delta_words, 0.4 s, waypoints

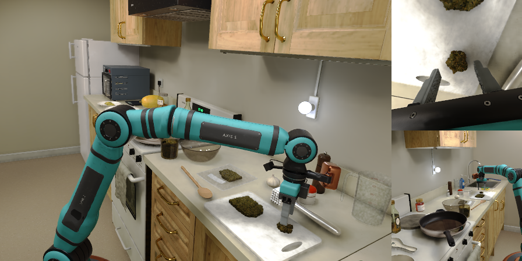R 306 470 741, 0 100 0, 53 0 85, 59. Camera 1442, 2 28 96, 100 -6 0

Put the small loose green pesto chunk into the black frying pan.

R left 1 down 31 near 1 tipaway 0 close 5
